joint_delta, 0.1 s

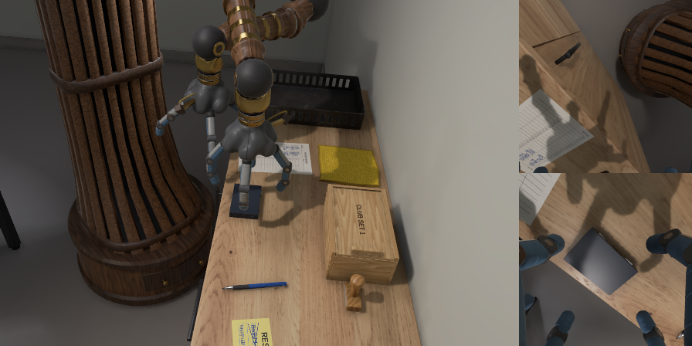R joints -61 81 112 87 -82 -67 17, 681 -21 80, 0 0 -100, 69 -72 0, 140, tips 0 -80 179, 80 0 179, 0 80 179, -80 0 179. L joints 36 57 -106 118 57 -95 144, 451 30 71, -6 4 -100, -54 -84 0, 195, tips 0 137 159, 138 0 162, 0 -138 162, -138 0 162. Torso joints 453. Camera 1329 -592 816, -56 53 -63, 65 76 6

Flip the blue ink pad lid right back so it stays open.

R498493503497507504489500t500500500i500500500m500501500r499500500 L495498494495494506488500t500500500i501500500m500499500r500500500
